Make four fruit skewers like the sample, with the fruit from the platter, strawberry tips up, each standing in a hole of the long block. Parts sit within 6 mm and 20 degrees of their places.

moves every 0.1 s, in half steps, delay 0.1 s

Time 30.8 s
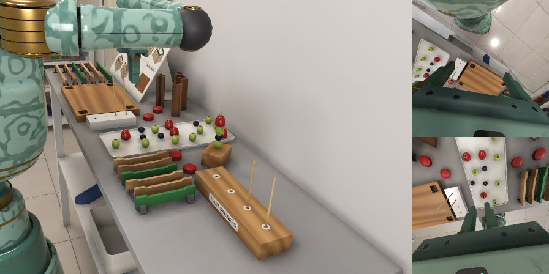C526 R449587530501600499546499411020e492535469 L385565535500600501426500568110e336505588

R435498586
R445498575
R457498559
R472498538
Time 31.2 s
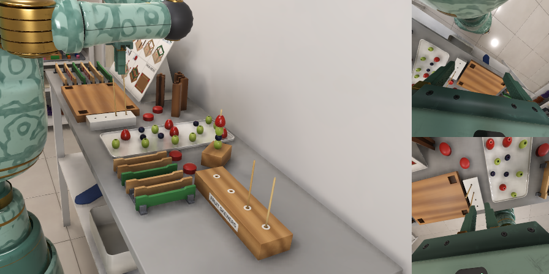C526 R439587543500600499546499411020e481534485 L384565535500600501426500568110e336505588

R486500520
R494500508
R498500504
R499498502
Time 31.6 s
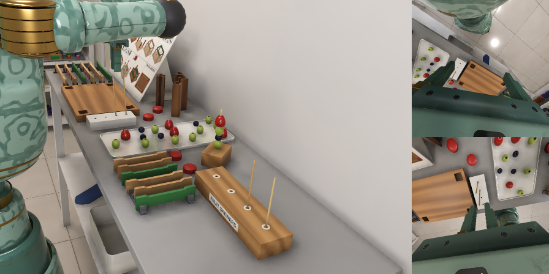C526 R437587546500600500546500411020e479535487 L385565535501600501426500568110e336505588

hold
hold
R498500499
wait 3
R494508499
R487518498499500497500
